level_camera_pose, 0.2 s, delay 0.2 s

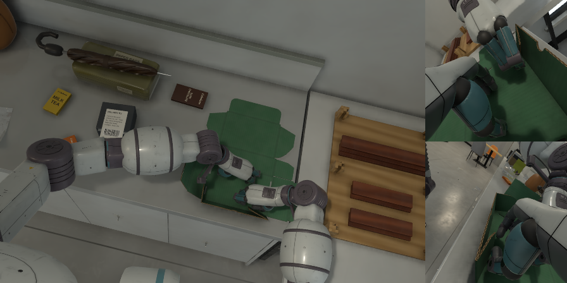R 246 1314 383, -18 98 6, -94 -19 28, 10, tips 24 36 134, 26 79 135, 9 55 93. L 205 1319 484, 3 99 13, -99 1 17, 71, tips 19 -13 153, 29 -104 154, 6 -105 154. Base. Camera 1342, 8 90 42, 100 -9 0
R562828346482598506406481528010t500500500i500500500m500500500 L551830371503599513401501517071t500500500i500500500m500500500 B500500500

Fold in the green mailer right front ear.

R570831353481598508410480539026t501488499i499509500m500499499 L550834371502599513402500518073t502502500i502500501
